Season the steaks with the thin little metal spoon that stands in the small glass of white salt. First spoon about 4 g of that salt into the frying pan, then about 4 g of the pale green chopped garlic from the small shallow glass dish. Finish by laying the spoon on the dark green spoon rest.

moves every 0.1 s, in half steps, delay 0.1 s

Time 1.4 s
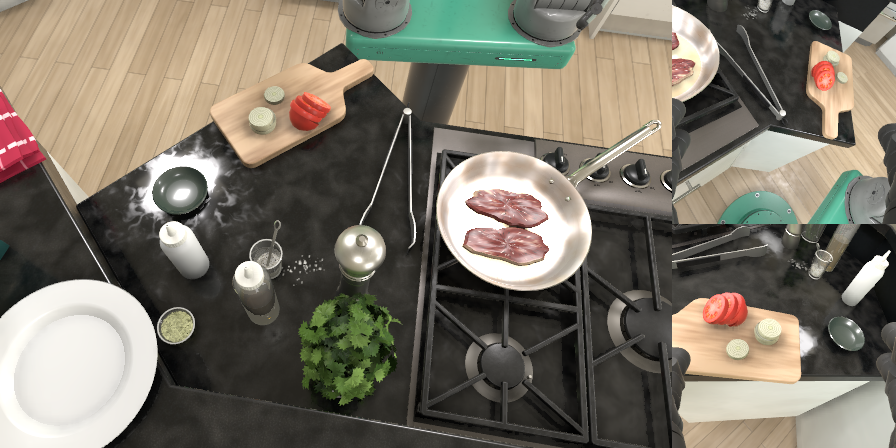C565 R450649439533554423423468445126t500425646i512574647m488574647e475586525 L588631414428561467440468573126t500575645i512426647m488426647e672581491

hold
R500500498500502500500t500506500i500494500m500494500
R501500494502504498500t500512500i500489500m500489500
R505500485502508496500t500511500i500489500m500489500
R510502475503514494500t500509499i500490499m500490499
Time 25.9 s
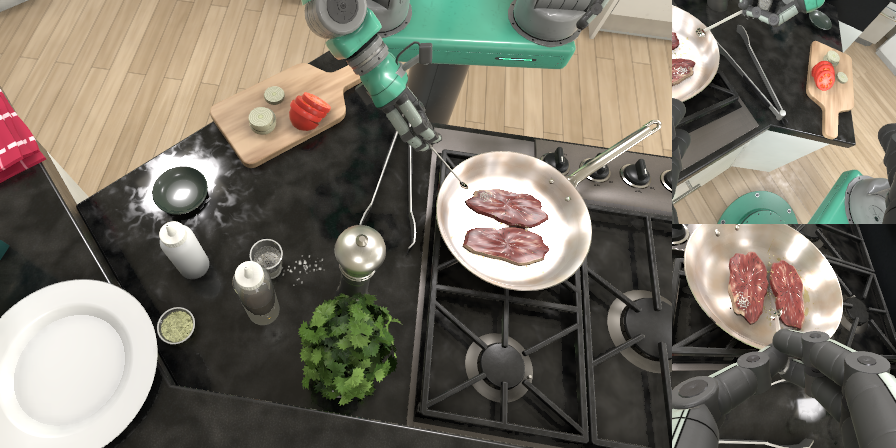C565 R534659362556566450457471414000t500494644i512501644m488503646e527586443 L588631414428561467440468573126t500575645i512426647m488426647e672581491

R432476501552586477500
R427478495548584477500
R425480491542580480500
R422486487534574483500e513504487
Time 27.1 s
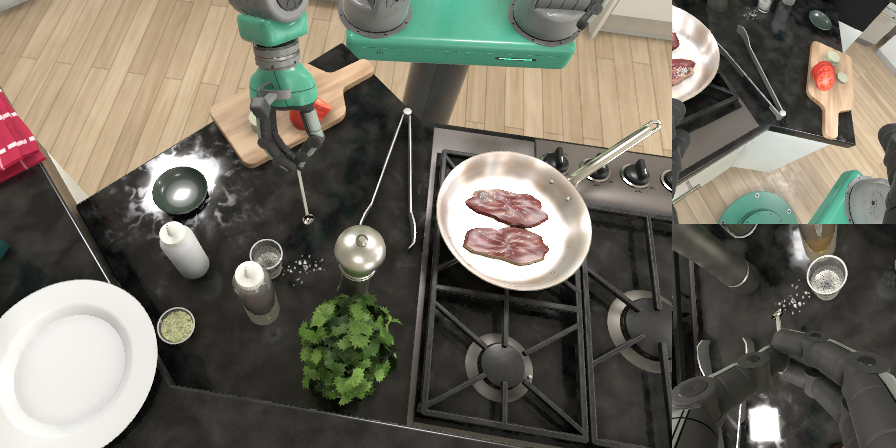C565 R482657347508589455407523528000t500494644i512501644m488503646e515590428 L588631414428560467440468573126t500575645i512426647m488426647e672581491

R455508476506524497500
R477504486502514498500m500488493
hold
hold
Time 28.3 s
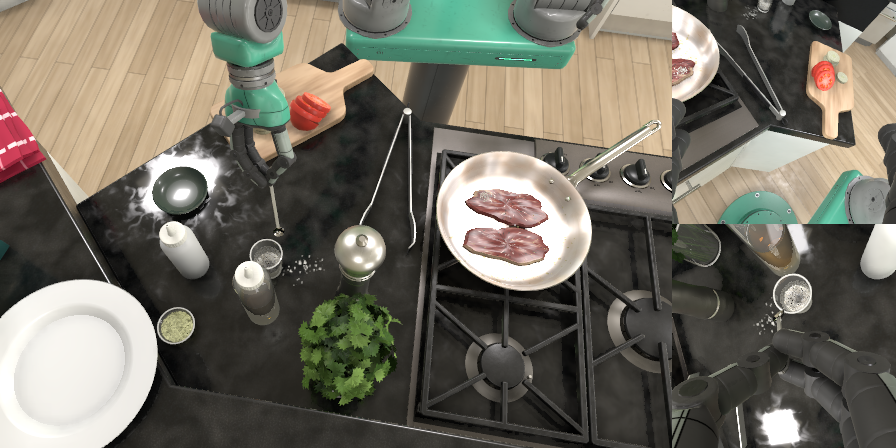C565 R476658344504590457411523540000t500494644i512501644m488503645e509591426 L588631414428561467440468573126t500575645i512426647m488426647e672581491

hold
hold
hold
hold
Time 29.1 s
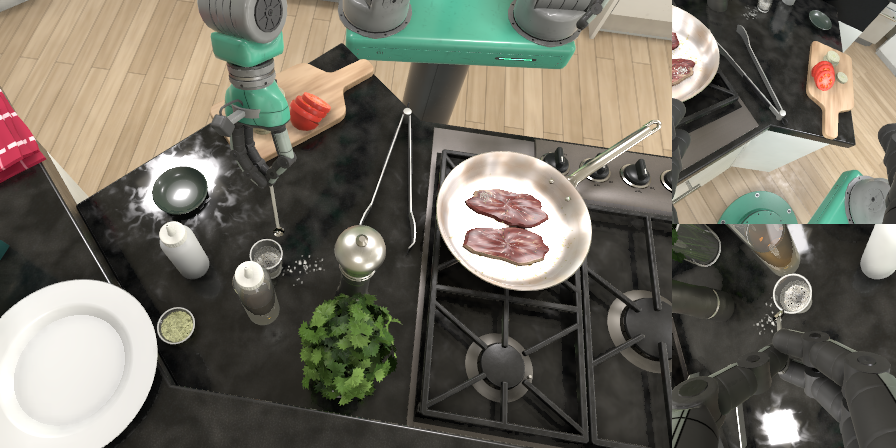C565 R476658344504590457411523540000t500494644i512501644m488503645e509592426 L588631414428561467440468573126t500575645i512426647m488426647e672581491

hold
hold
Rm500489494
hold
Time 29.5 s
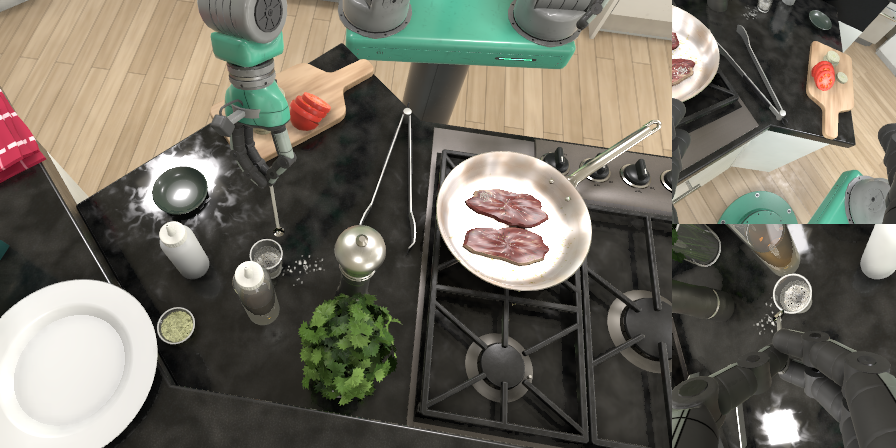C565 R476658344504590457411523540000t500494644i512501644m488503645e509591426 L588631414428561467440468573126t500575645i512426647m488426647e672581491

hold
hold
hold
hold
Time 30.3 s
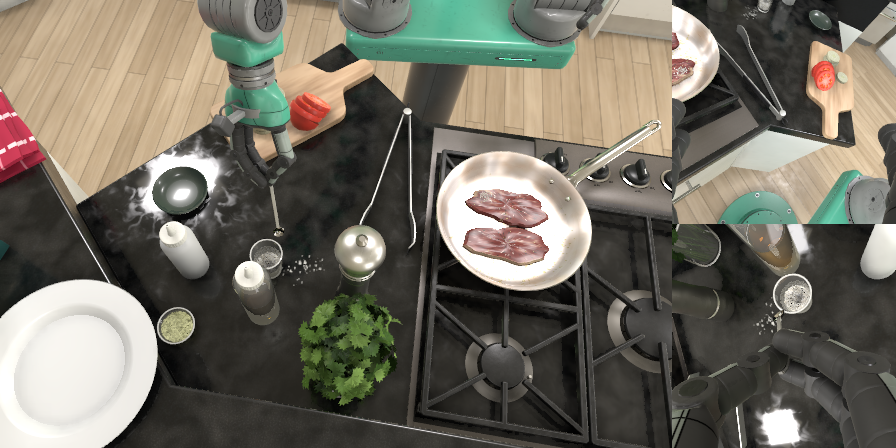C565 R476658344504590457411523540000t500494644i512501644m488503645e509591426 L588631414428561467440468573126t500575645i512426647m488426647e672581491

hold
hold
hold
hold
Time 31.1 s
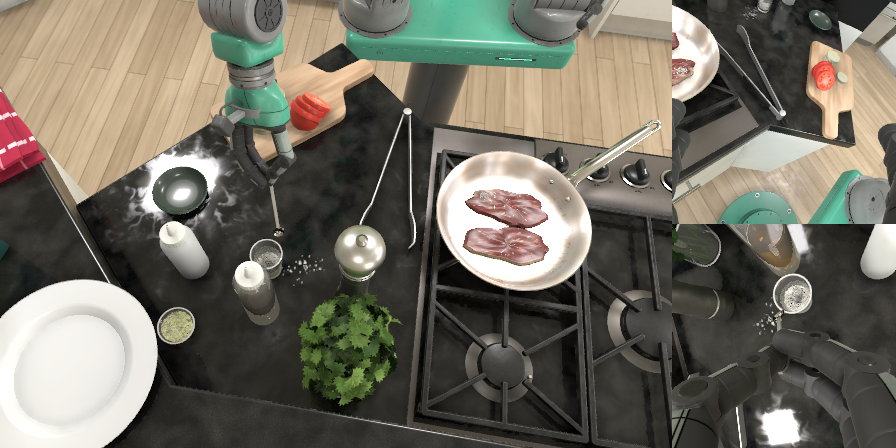C565 R476658344504590457411523540000t500494644i512501644m488503645e509592426 L588631414428561467440468573126t500575645i512426647m488426647e672581491

hold
hold
hold
hold
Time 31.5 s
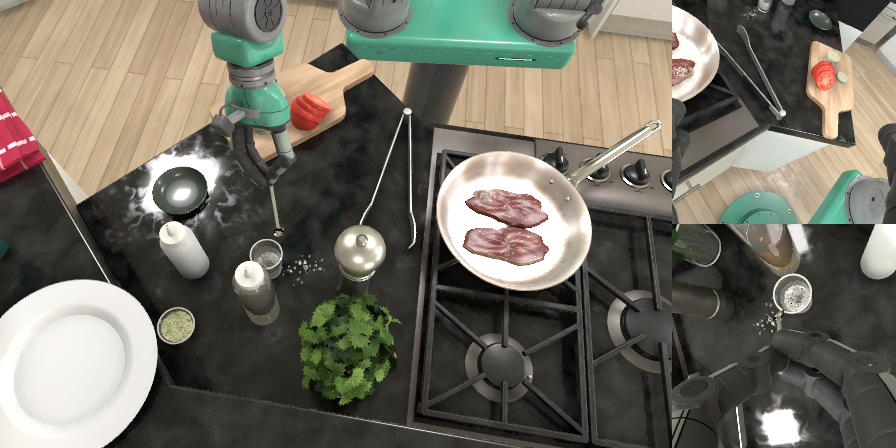C565 R476658344504590457411523540000t500494644i512501644m488503645e509592426 L588631414428561467440468573126t500575645i512426647m488426647e672581491

hold
hold
hold
hold
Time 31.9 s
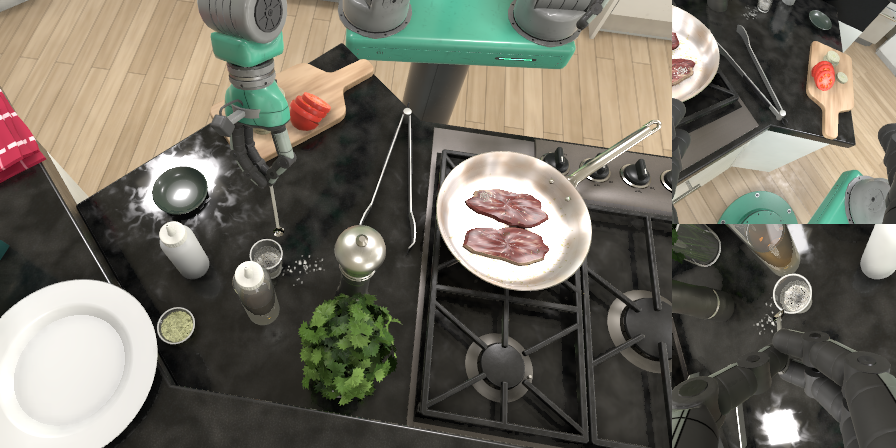C565 R476658344504590457411523540000t500494644i512501644m488503645e509591426 L588631414428561467440468573126t500575645i512426647m488426647e672581491

hold
hold
hold
hold
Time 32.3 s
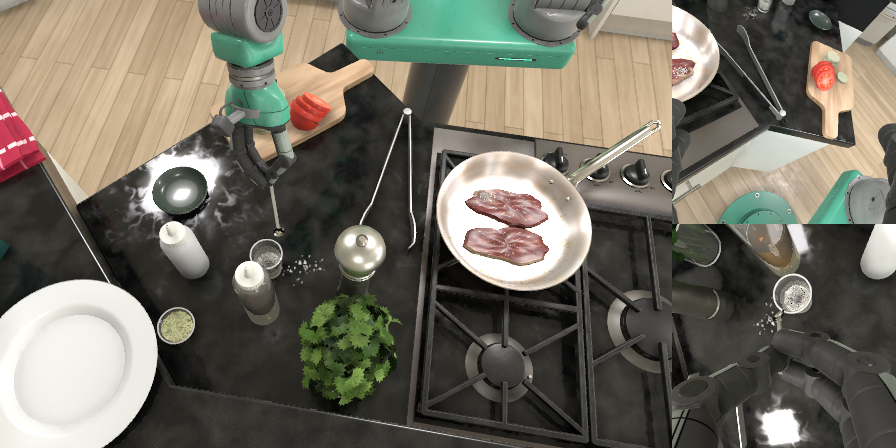C565 R476658344504590457411523540000t500494644i512501644m488503645e509591426 L588631414428561467440468573126t500575645i512426647m488426647e672581491

hold
hold
hold
hold
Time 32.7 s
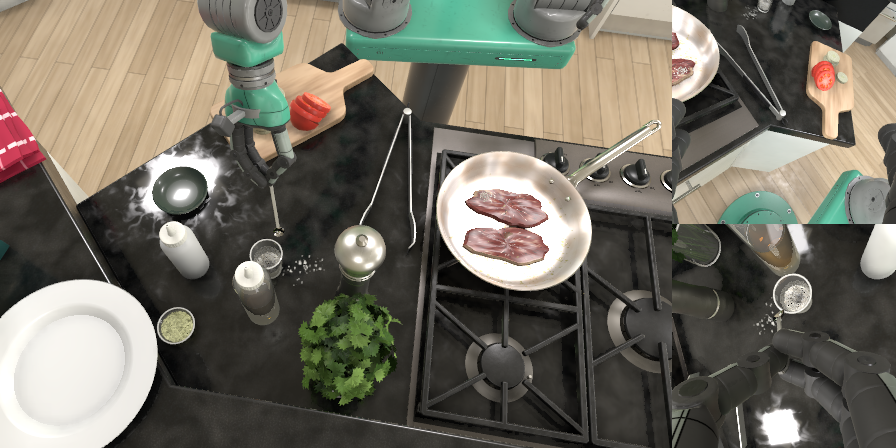C565 R476658344504590457411523540000t500494644i512501644m488503645e509591426 L588631414428561467440468573126t500575645i512426647m488426647e672581491

hold
hold
hold
hold
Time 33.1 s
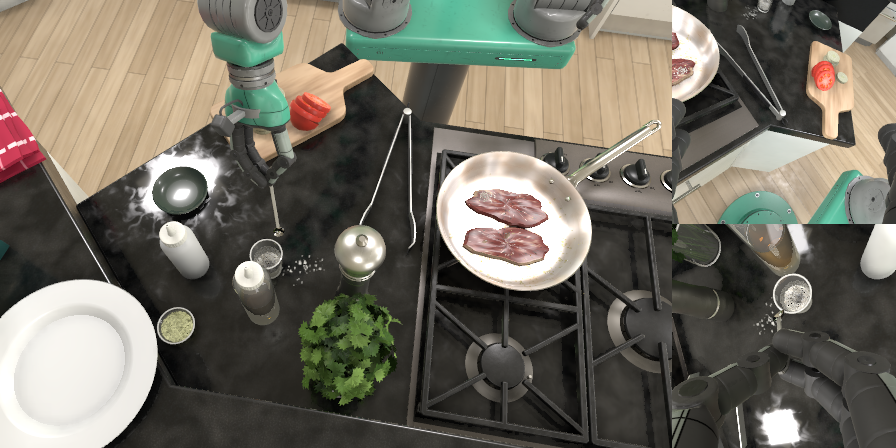C565 R476658344504590457411523540000t500494644i512501644m488503645e509591426 L588631414428561467440468573126t500575645i512426647m488426647e672581491

Rt500511495m500490495
hold
hold
hold
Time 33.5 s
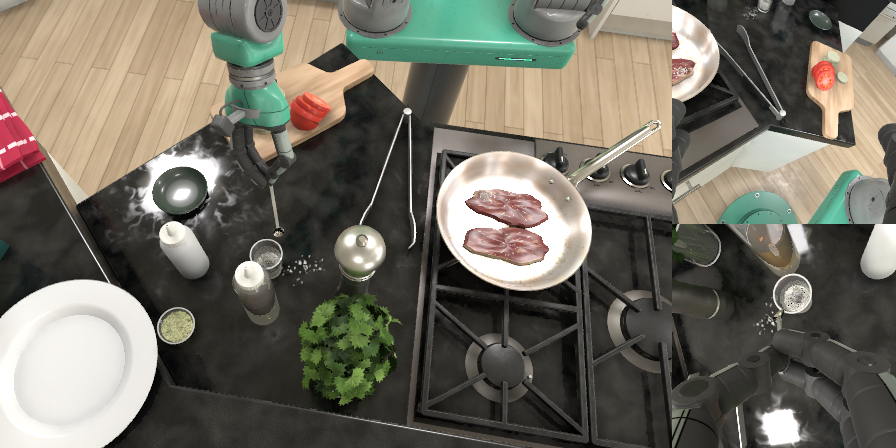C565 R476658344504590457411523540000t500495644i512501644m488503645e509592426 L588631414428561467440468573126t500575645i512426647m488426647e672581491

hold
hold
hold
hold
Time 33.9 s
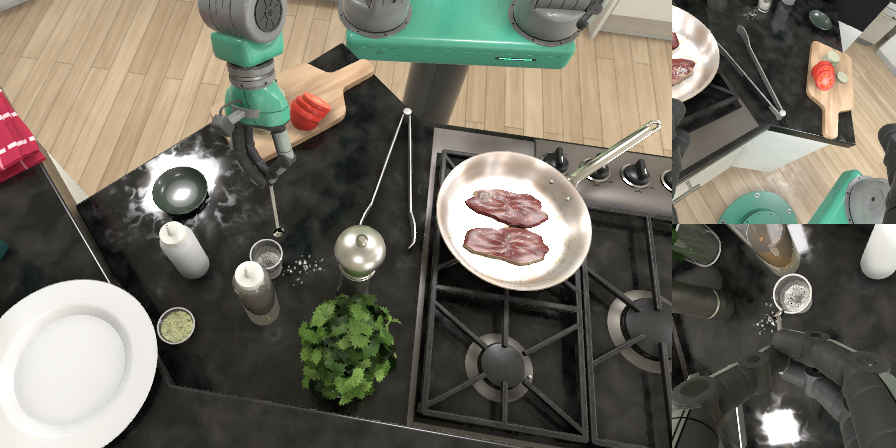C565 R476658344504590457411523540000t500495644i512501644m488503645e509591426 L588631414428561467440468573126t500575645i512426647m488426647e672581491

hold
hold
hold
hold
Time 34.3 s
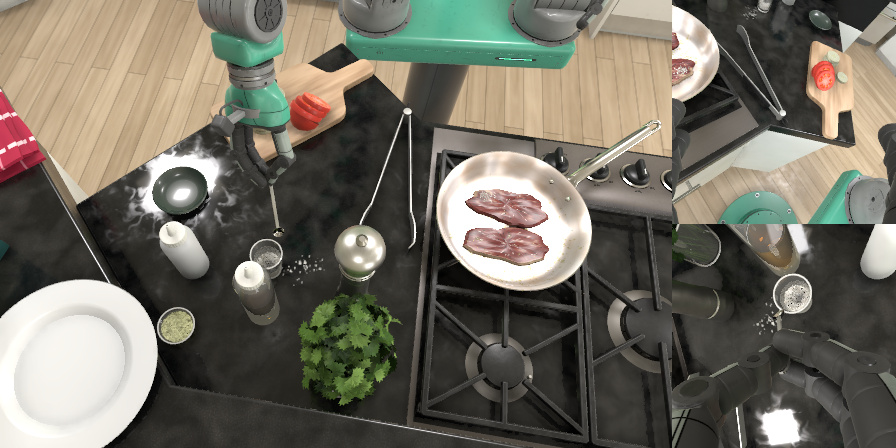C565 R476658344504590457411523540000t500495644i512501644m488503645e509591426 L588631414428561467440468573126t500575645i512426647m488426647e672581491

hold
hold
hold
hold
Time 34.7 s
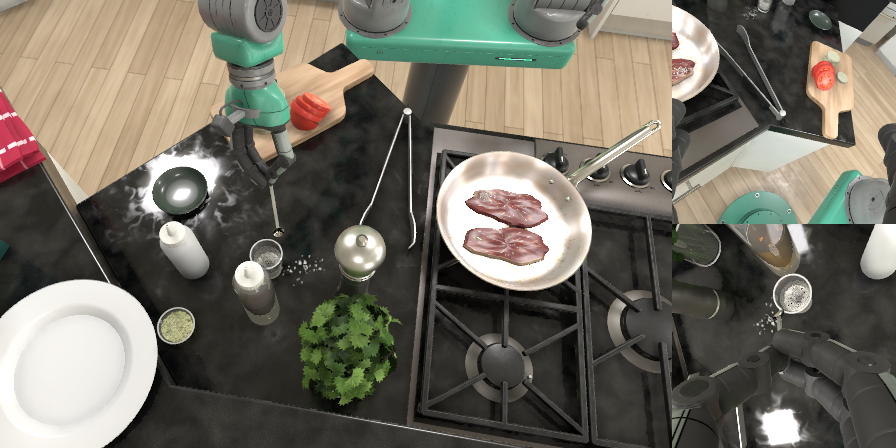C565 R476658344504590457411523540000t500495644i512501644m488503645e509591426 L588631414428561467440468573126t500575645i512426647m488426647e672581491

hold
hold
hold
hold
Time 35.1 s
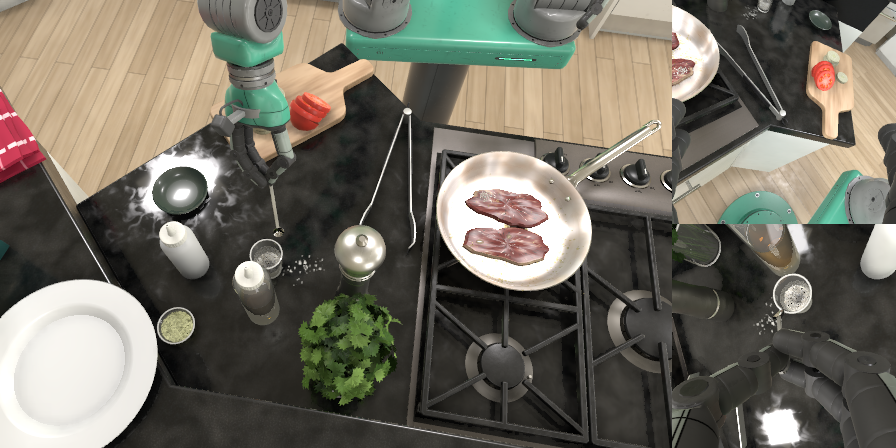C565 R476658344504590457411523540000t500495644i512501644m488503645e509592426 L588631414428561467440468573126t500575645i512426647m488426647e672581491

hold
hold
hold
hold
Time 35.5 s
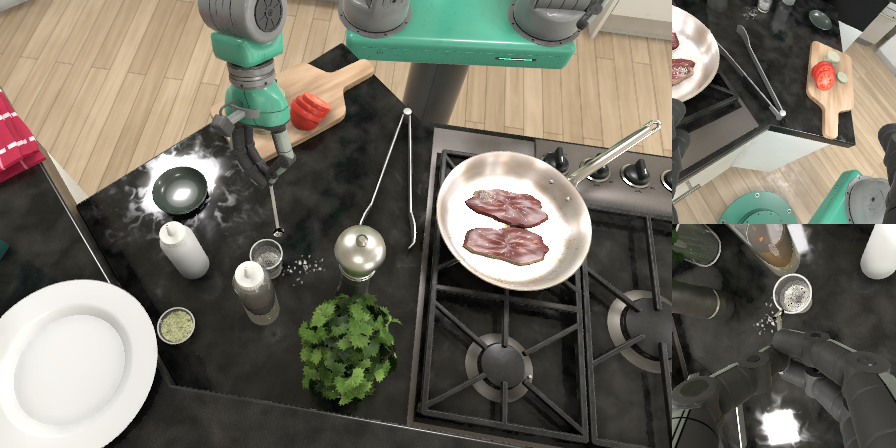C565 R476658344504590457411523540000t500495644i512501644m488503645e509592426 L588631414428561467440468573126t500575645i512426647m488426647e672581491

hold
hold
hold
hold
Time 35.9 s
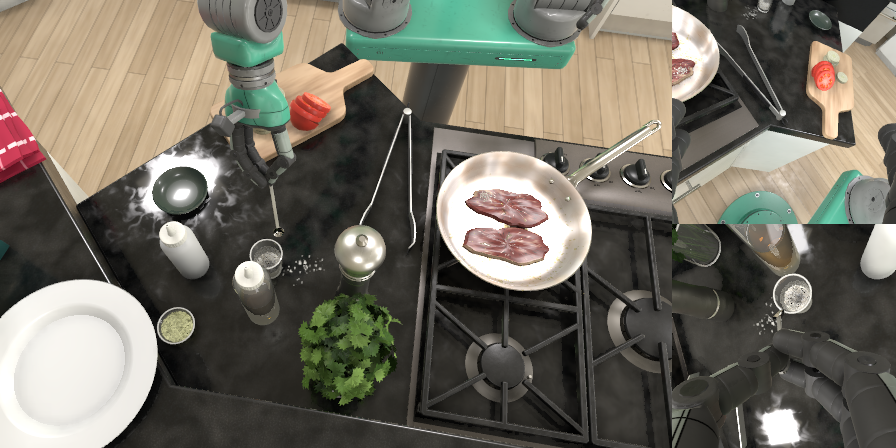C565 R476658344504590457411523540000t500495644i512501644m488503645e509591426 L588631414428561467440468573126t500575645i512426647m488426647e672581491

hold
hold
hold
hold
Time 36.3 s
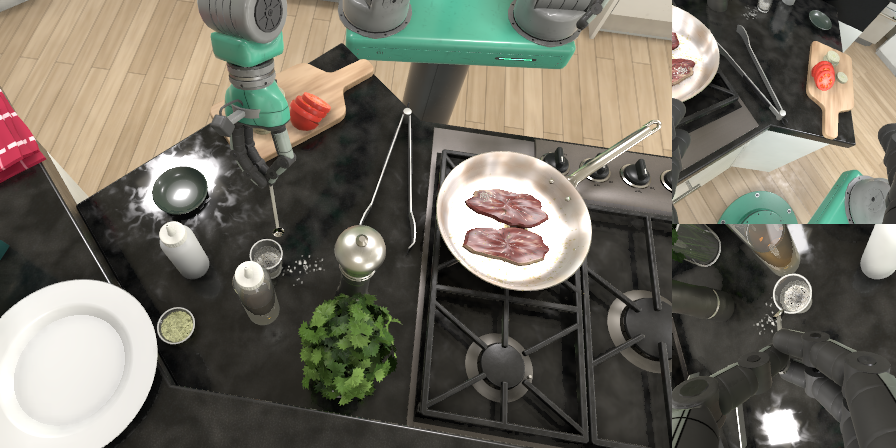C565 R476658344504590457411523540000t500495644i512501644m488503645e509591426 L588631414428561467440468573126t500575645i512426647m488426647e672581491

hold
R489502489502500502500
R478506478
R473510470504500502500
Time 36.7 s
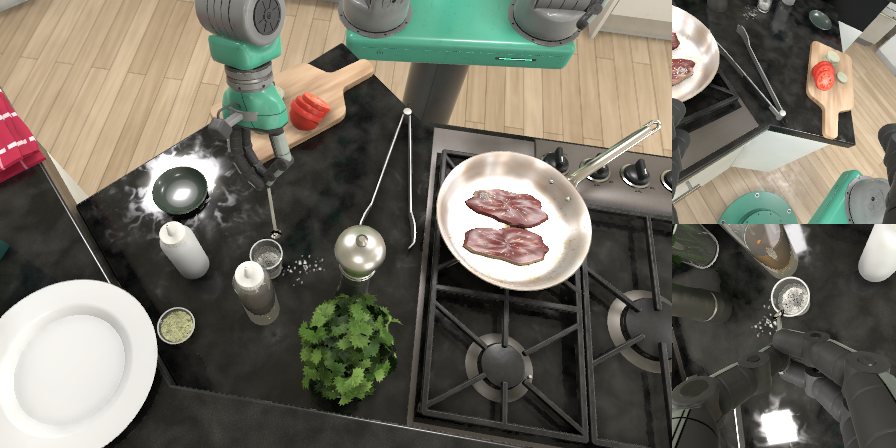C565 R473659341503591458411522540000t500495644i512501644m488503645e505593424 L588631414428560467440468573126t500575645i512426647m488426647e672581491

R475514470508500503500
R486526475512500503500e437538476
R496534478514500503500
R502546482516500502500
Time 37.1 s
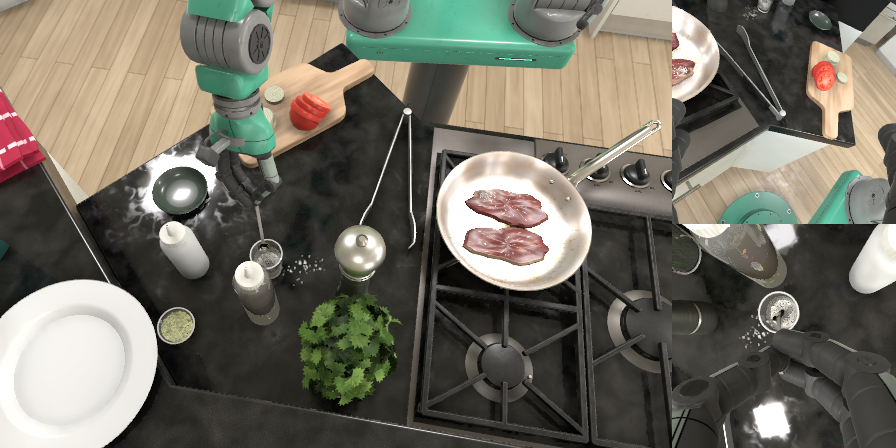C565 R470664337501594466411516542000t500495644i512501644m488503645e492600419 L588631414428560467440468573126t500575645i512426647m488426647e672581491

R504554482514500503500
R503550488508500503500
R500546496e499526490
R502534498500500500500
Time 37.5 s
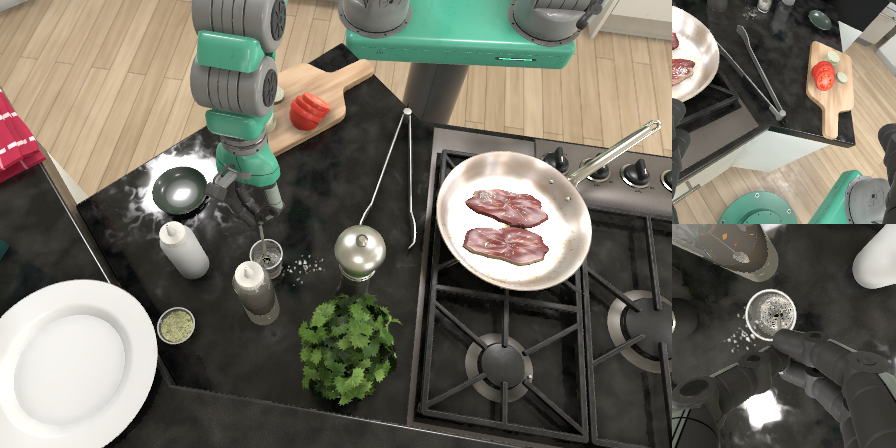C565 R471676334499596473410511543000t500495644i512501644m488503645e488608414 L588631414428561467440468573126t500575645i512426647m488426647e672581491

R500528496496500498500
R502518496492500497500e524498504
R502510500490500497500e539488508
R502506504486500497500e551482509
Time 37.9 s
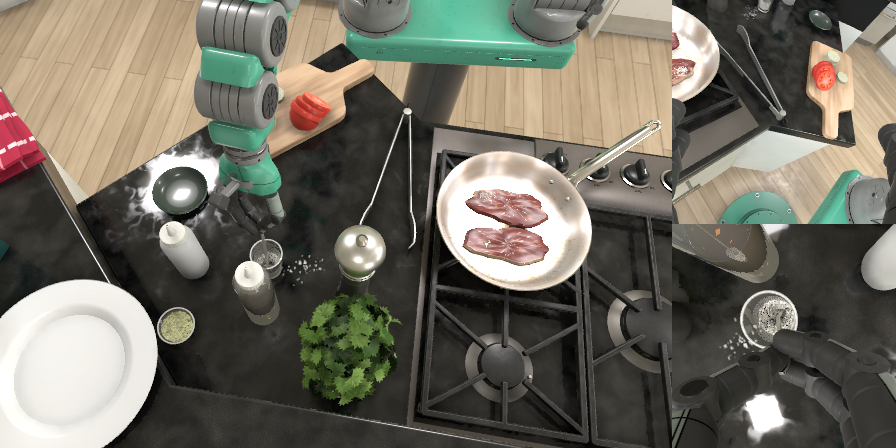C565 R471679333501595469411515542000t500495644i512501644m488503645e492608414 L588631414428561467439468573126t500575645i512426647m488426647e672581491

R499506506482500498500e555484513
R495504513480500496500e554486515
R496500518478500496500
R496496522476500496500
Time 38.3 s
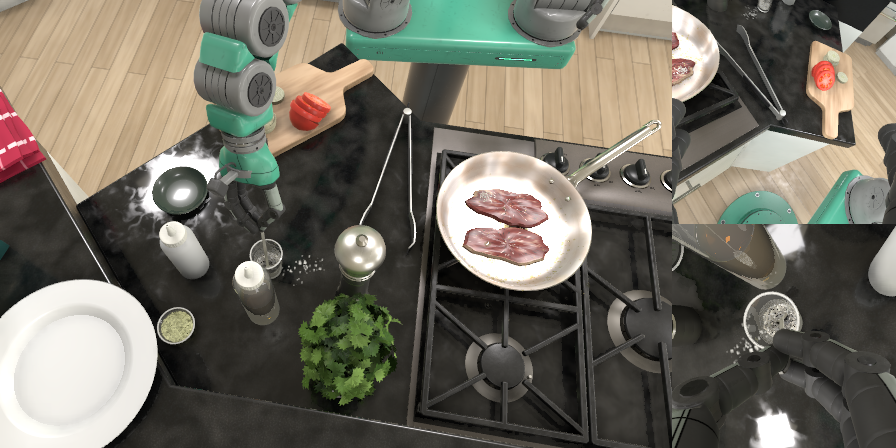C565 R470680336505589455411524539000t500495644i512501644m488503645e503605418 L588631414428561467440468573126t500575645i512426647m488426647e672581491

R494488525474500497500
R495488527471500495500
R495496529469500493500
R495500529465500493500e492484539
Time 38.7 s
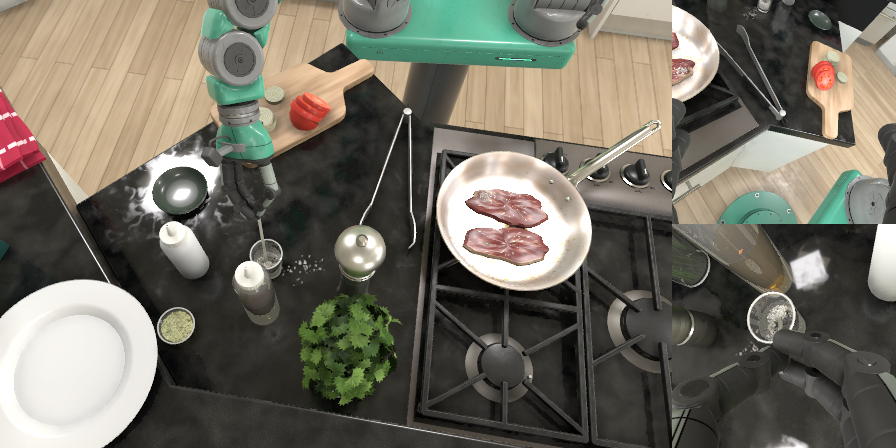C565 R469677341508577436413537532000t500495644i512501644m488503645e507600425 L588631414428560467440467573126t500575645i512426647m488426647e672581491

R495506529461500494500e470490543
R495512533457500492500e448500547
R495510533457500490500e438512544
R493500529457500492500e441522536
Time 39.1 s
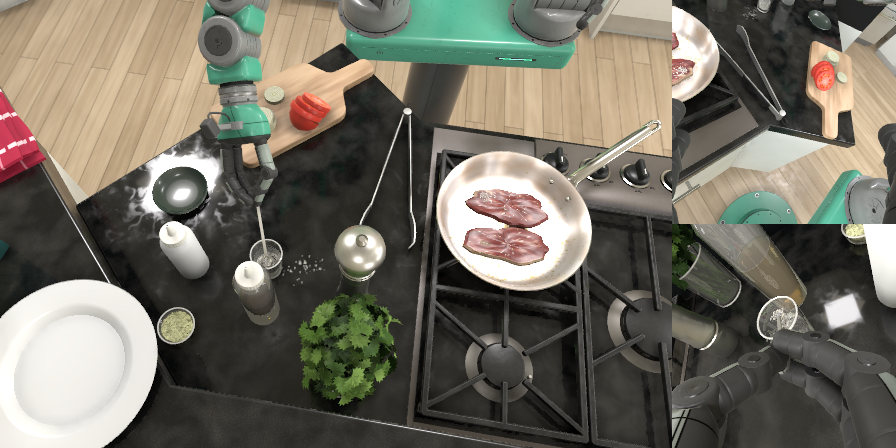C565 R468679347512552416416551519000t500495644i512501644m488503645e497600435 L588631414427560467440467573126t500575645i512426647m488426647e672581491

R496488520465498493500
R499480514478498496500
R515476513488494497500
R535478513494488499500
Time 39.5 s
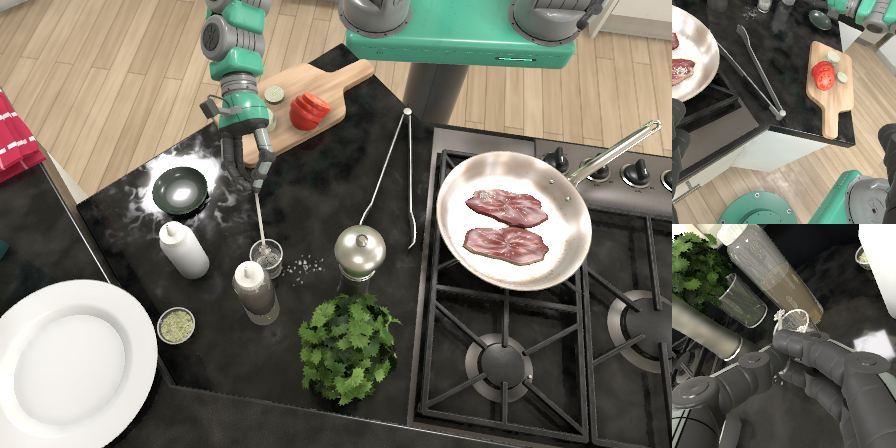C565 R470674351516535408418556507000t500495644i512501644m488503645e492602440 L588631414428561467440468573126t500575645i512426647m488426647e672581491

R559480512498482500500
R578482513498476500500e536492500
R591484509498472498500e542496496
R601488508500470498500e541498492
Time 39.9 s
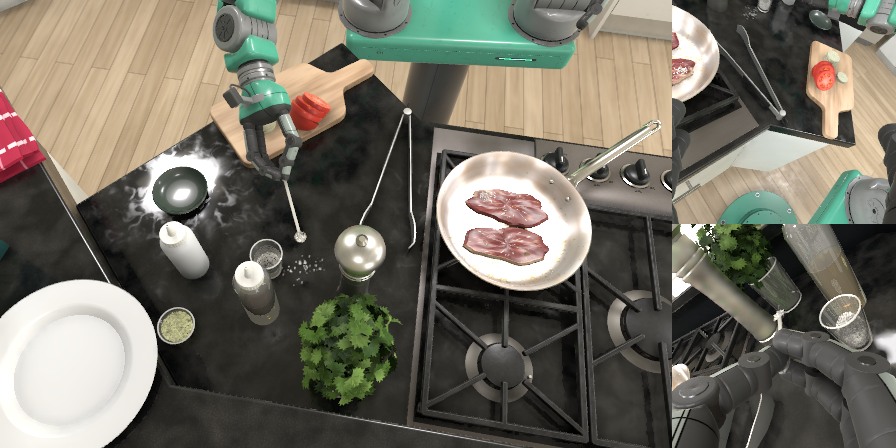C565 R488670354531533411418556492000t500495644i512501644m488503645e499600441 L588631414428561467439468573126t500575645i512426647m488426647e672581491

R605490504500468498500e541498490
R606492500500468498500e539500484
R604494494500468498500e536504480
R596498491500472500500e534506477
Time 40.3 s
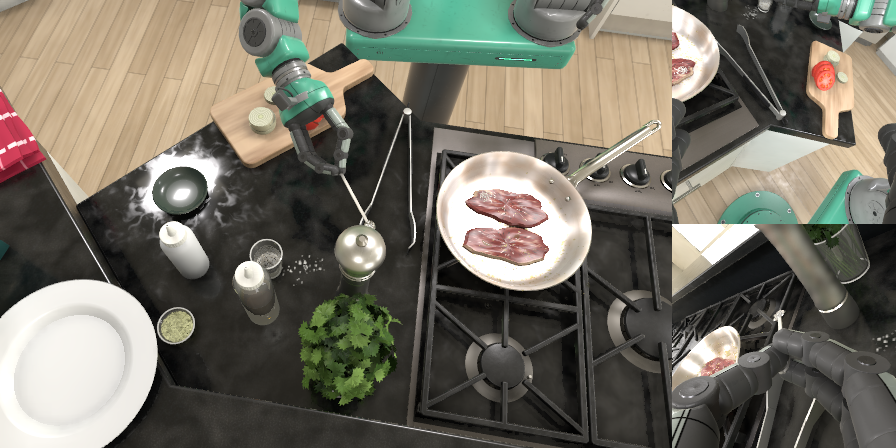C565 R508668354548533419421557476000t500495644i512501644m488503645e508600438 L588631414428561467439468573126t500575645i512426647m488426647e672581491

R593504485502472500500e532508473
R596506479502470502500e533510467
R602508474502470502500e537512462
R604510472502470504500e540514460
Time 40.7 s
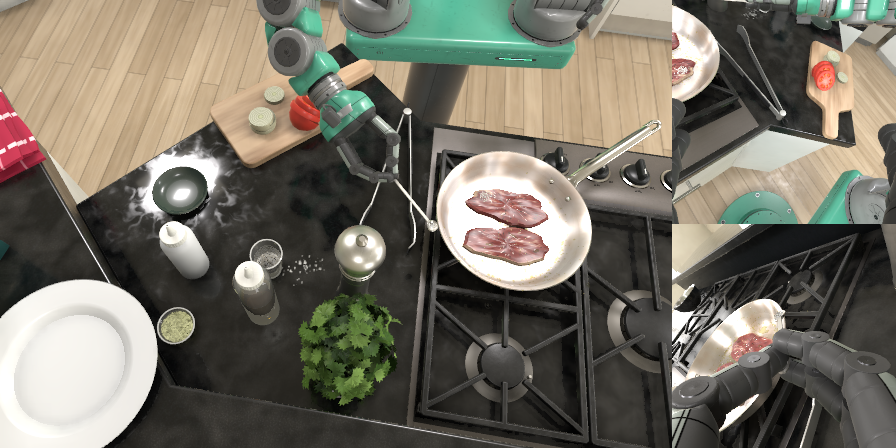C565 R532670349565535433428556459000t500495644i512501644m488503645e516602431 L588631414428561467439468573126t500575645i512426647m488426647e672581491

R606514472504470504500e540516458
R602516472505472506500e540516458
R594514473503476506500e538516462
R582512476502478504500e533516467
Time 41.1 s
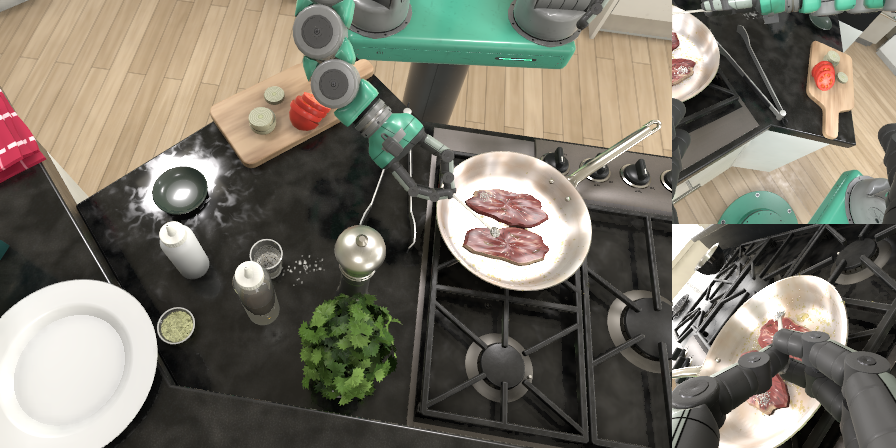C565 R551673344575539446434555448000t500495644i512501644m488503645e525605423 L588631414428561467439468573126t500575645i512426647m488426647e672581491

R565510482502484502500
R541510488502490502500
R522504494500494502500
hold
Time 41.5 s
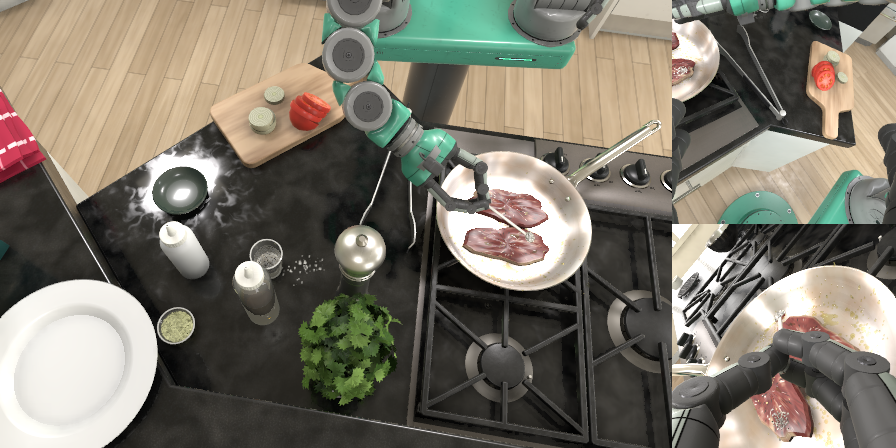C565 R561674341579541454438554443000t500495644i512501644m488503645e528607419 L588631414428561467439468573126t500575645i512426647m488426647e672581491

hold
hold
hold
R500500500
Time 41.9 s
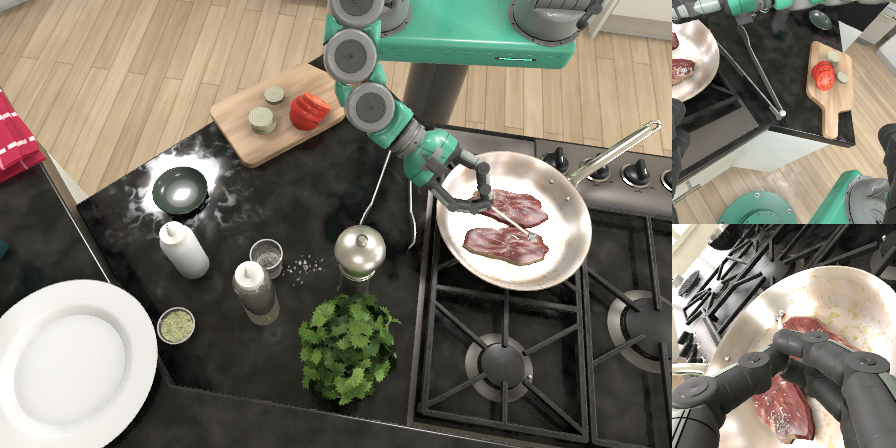C565 R561674341579541454438554443000t500495644i512501644m488503645e528607419 L588631414428561467440468573126t500575645i512426647m488426647e672581491

hold
hold
hold
hold
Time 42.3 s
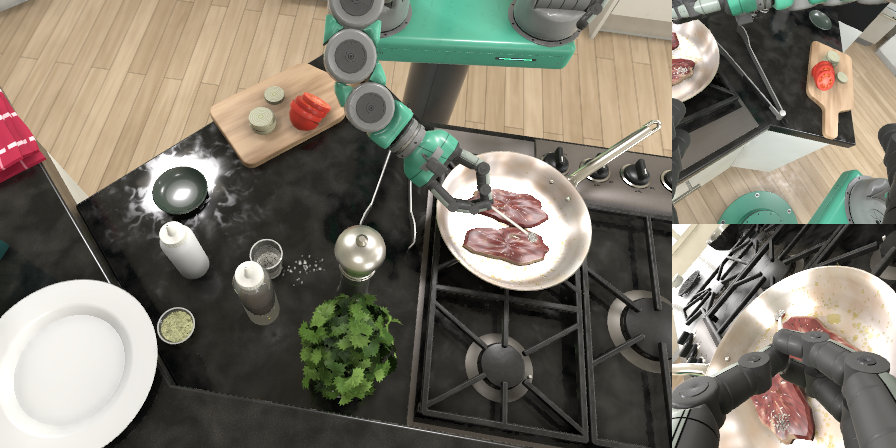C565 R561674341579541454438554443000t500495644i512501644m488503645e528607419 L588631414428561467440468573126t500575645i512426647m488426647e672581491

hold
hold
hold
hold
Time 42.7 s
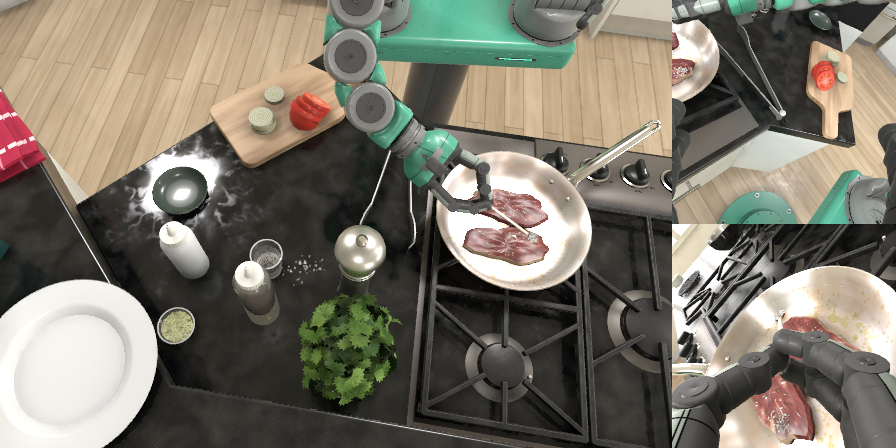C565 R561674341579541454438554443000t500495644i512501644m488503645e528607419 L588631414428561467440468573126t500575645i512426647m488426647e672581491

hold
hold
hold
hold
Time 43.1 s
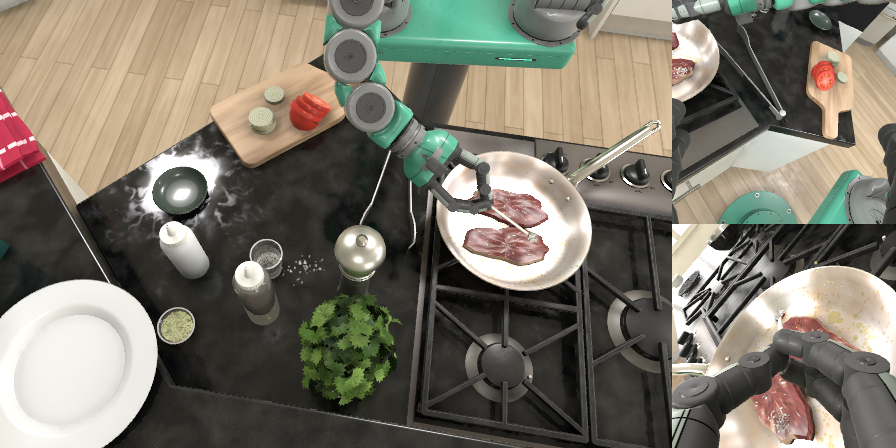C565 R561674341579541454438554443000t500495644i512501644m488503645e528607419 L588631414428561467440468573126t500575645i512426647m488426647e672581491

hold
hold
hold
hold
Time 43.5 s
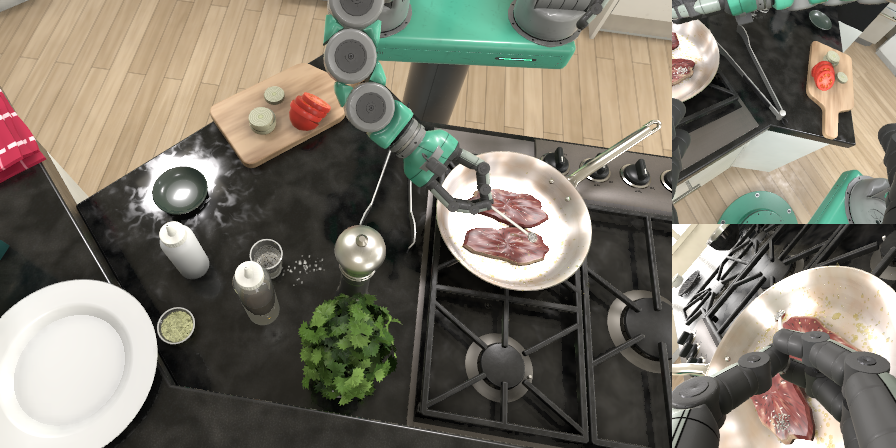C565 R561674341579541454438554443000t500495644i512501644m488503645e528607419 L588631414428561467440468573126t500575645i512426647m488426647e672581491

hold
hold
hold
hold
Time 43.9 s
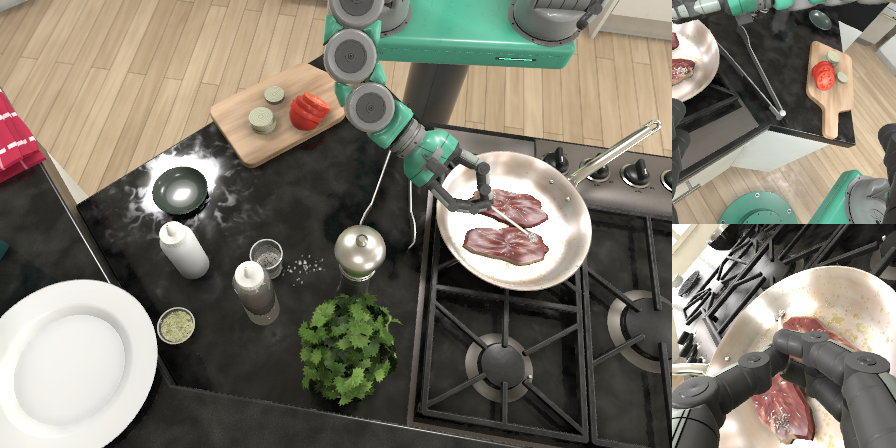C565 R561674341579541454438554443000t500495644i512501644m488503645e528607419 L588631414428561467440468573126t500575645i512426647m488426647e672581491

hold
hold
hold
hold
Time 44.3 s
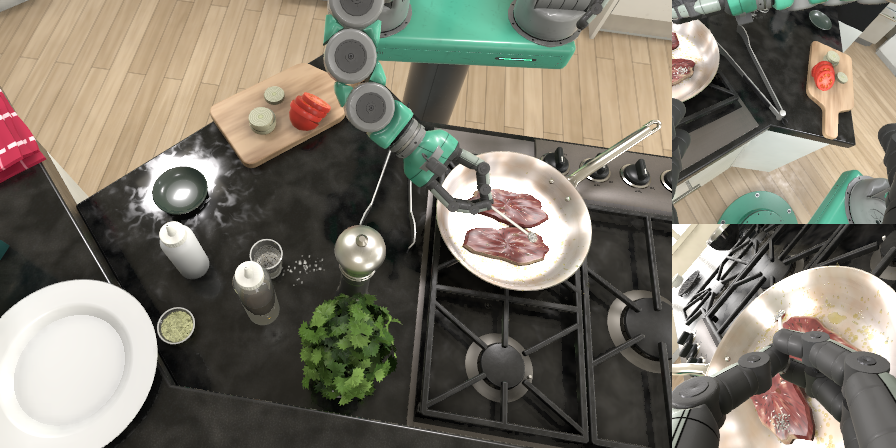C565 R561674341579541454438554443000t500495644i512501644m488503645e528607419 L588631414428561467440468573126t500575645i512426647m488426647e672581491

hold
hold
hold
hold
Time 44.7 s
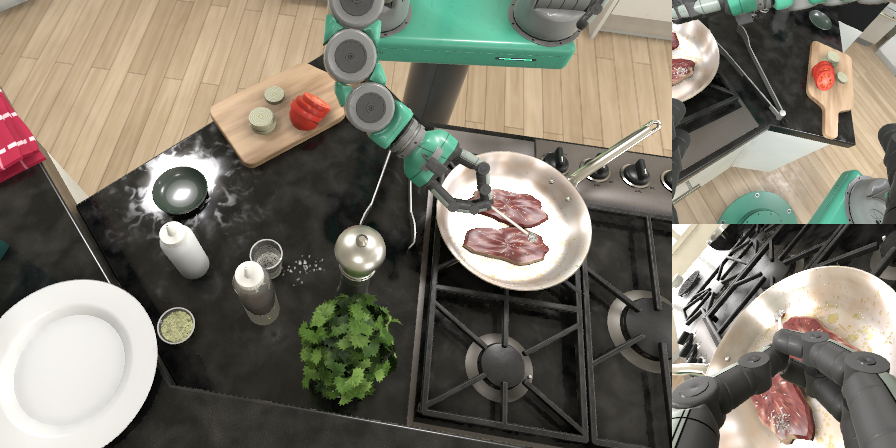C565 R561674341579541454438554443000t500495644i512501644m488503645e528607419 L588631414428561467440468573126t500575645i512426647m488426647e672581491

hold
hold
hold
hold
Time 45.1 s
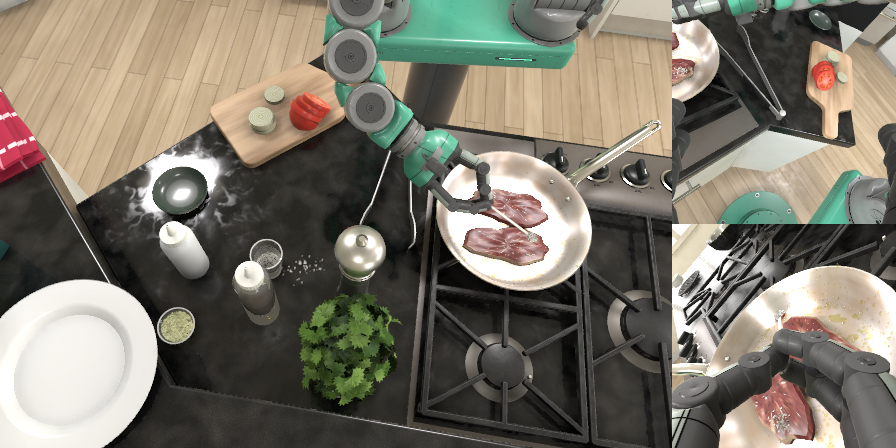C565 R561674341579541454438554443000t500495644i512501644m488503645e528607419 L588631414428561467440468573126t500575645i512426647m488426647e672581491

hold
hold
hold
hold
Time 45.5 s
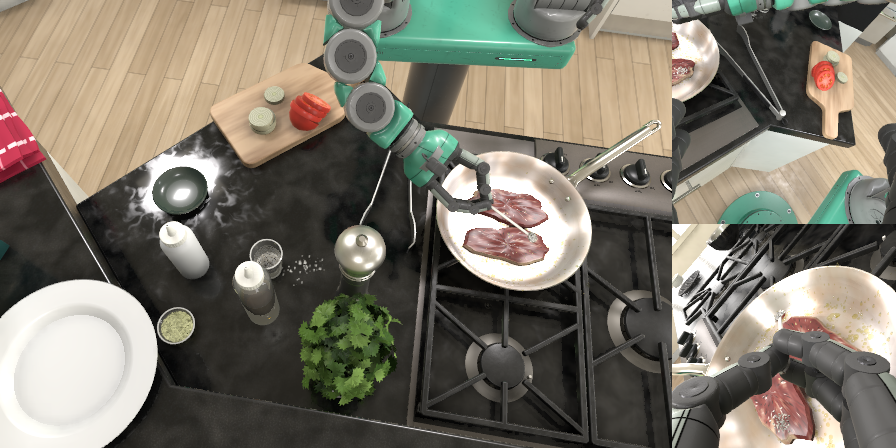C565 R561674341579541454438554443000t500495644i512501644m488503645e528607419 L588631414428561467440468573126t500575645i512426647m488426647e672581491

hold
hold
hold
hold
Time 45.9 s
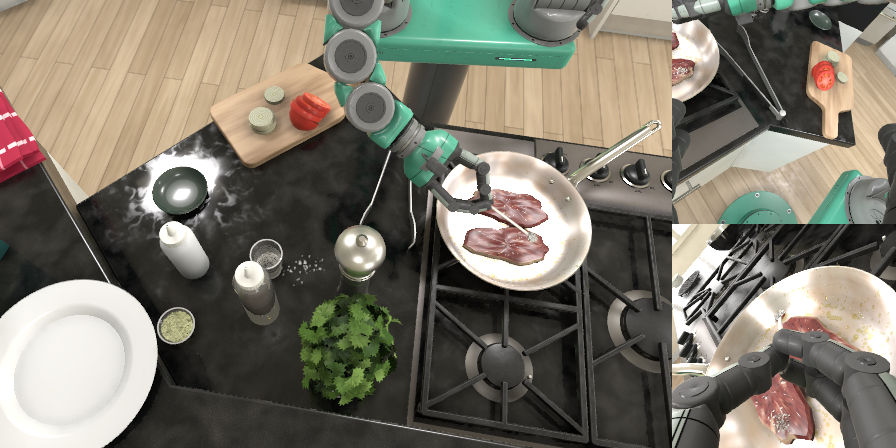C565 R561674341579541454438554443000t500495644i512501644m488503645e528607419 L588631414428561467440468573126t500575645i512426647m488426647e672581491

hold
hold
hold
hold
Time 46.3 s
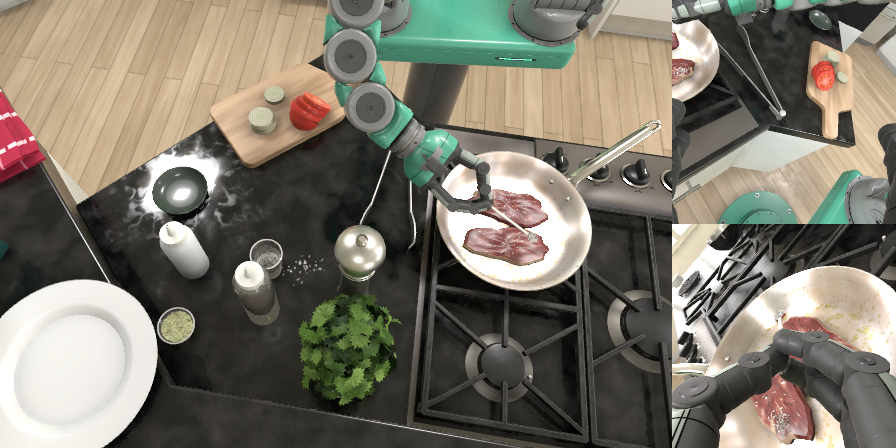C565 R561674341579541454438554443000t500495644i512501644m488503645e528607419 L588631414428561467440468573126t500575645i512426647m488426647e672581491

hold
R500498500485492510500
R502496500466484521500
R504494500449474533500e525508508
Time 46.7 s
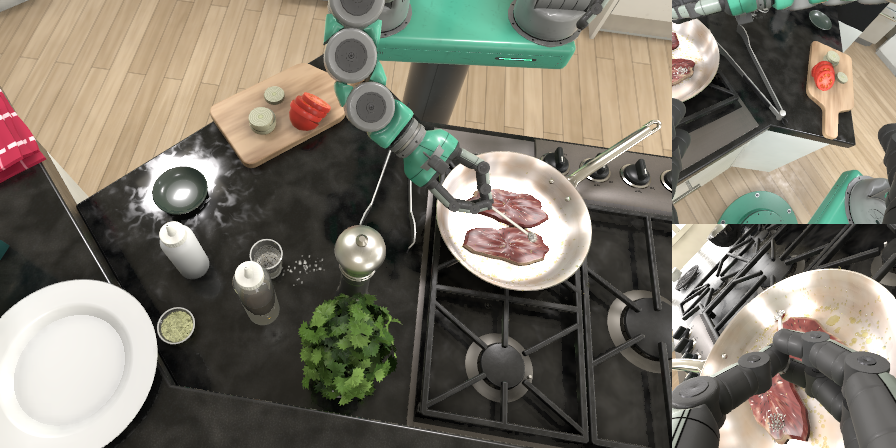C565 R561673341578541453439537430000t500495644i512501644m488503645e529607419 L588631414428561467440468573126t500575645i512426647m488426647e672581491

R504494502436468540500e531512507
R502498504428462545500e529516507
R498498504426460547500e527518507
R498496504422456550500e525520506
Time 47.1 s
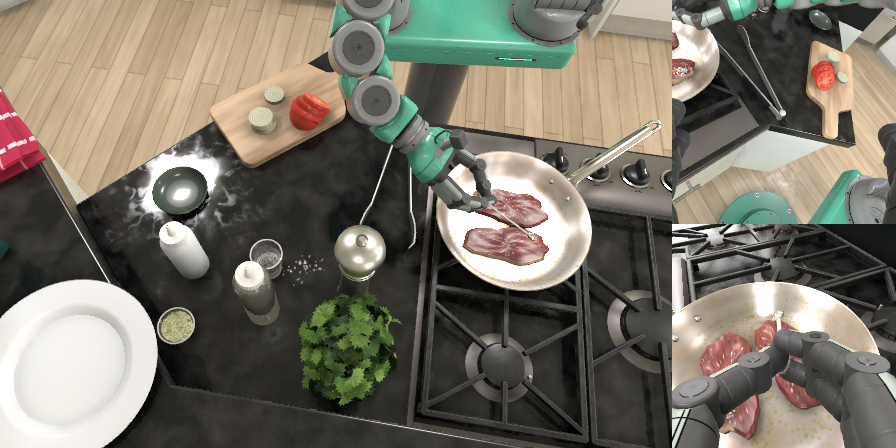C565 R561673342577543453460475412000t500495644i512501644m488503645e536610421 L588631414428561467440468573126t500575645i512426647m488426647e672581491

R496496504420452550500e508510503
R496498504420450550500e498504498
R494502503422450548500e489500495
R492504503426452543500e481494492
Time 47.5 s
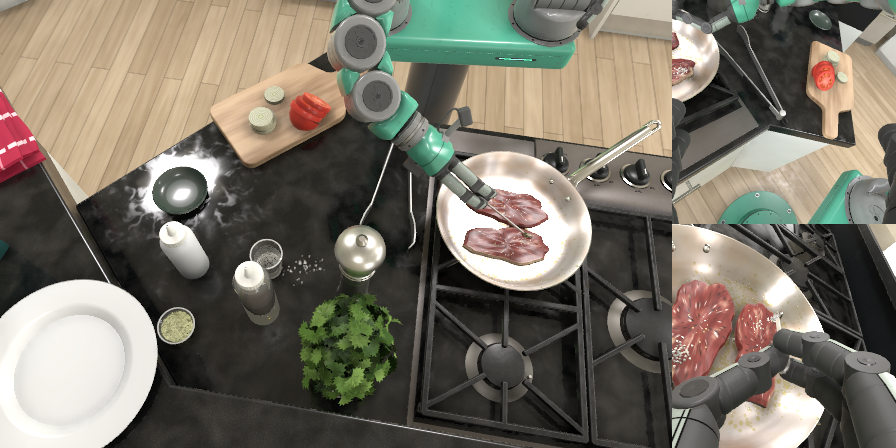C565 R561672343578545455503427432000t500495644i512501644m488503645e537611421 L588631414428561467440468573126t500575645i512426647m488426647e672581491

R492504503434454541500e483496492
R494502501445462533500e489500495
R496500500456470526500e487496495
R496500500468478519500e487494495
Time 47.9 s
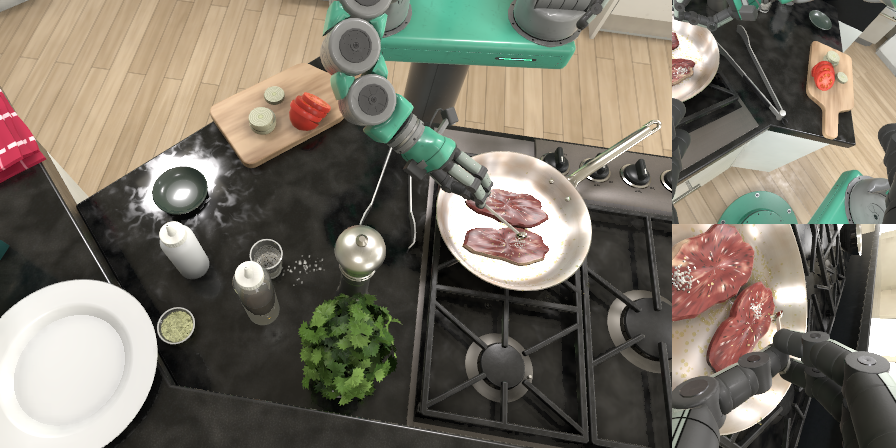C565 R559673343578546459540411476000t500495644i512501644m488503645e534611419 L588631414428561467440468573126t500575645i512426647m488426647e672581491

R496498500479484512500
R496494498498498504500
R496486498520512494500
R494476499541528484500
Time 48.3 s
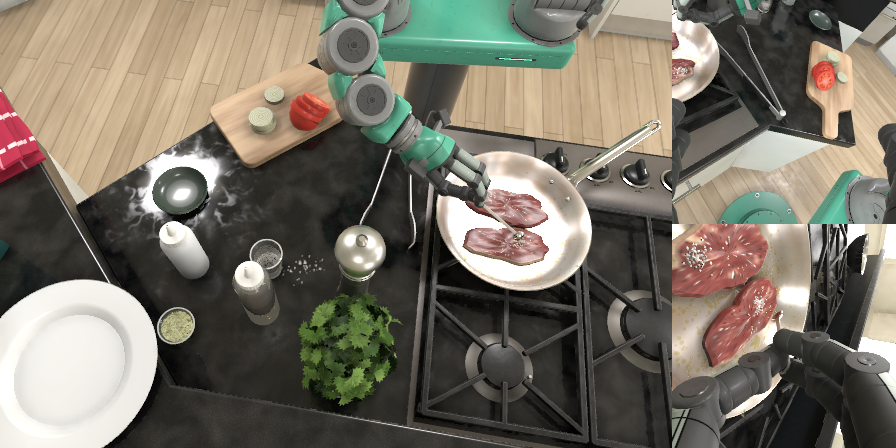C565 R559672343578548460541412475000t500495644i512501644m488503645e532609420 L588631414428561467440468573126t500575645i512426647m488426647e672581491

R488472499556540478500
R484470498564546476500
R480468496564550476500e498468516
R470468501564554478500e504468522
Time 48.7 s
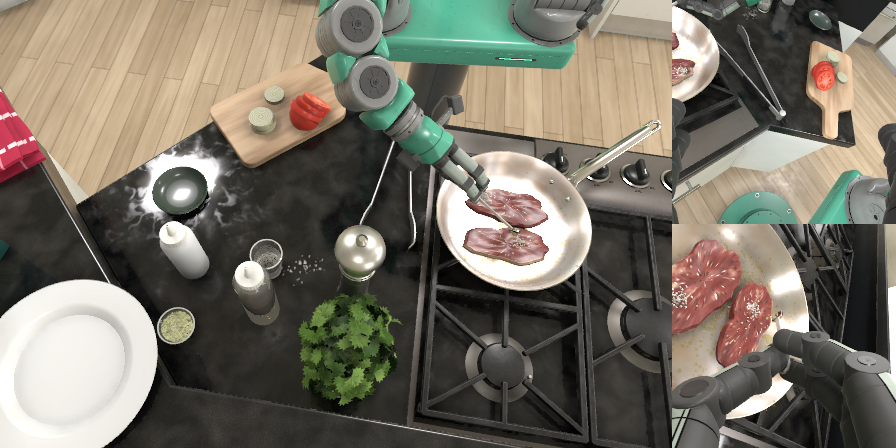C565 R555665342573553458512429431000t500495644i512501644m488503645e531601423 L588631414428561467440468573126t500575645i512426647m488426647e672581491

R459472508562560478500e505466530
R443474516562570476500e510464539
R430474521562580476500e518466544
R420472524558586476500e523468546
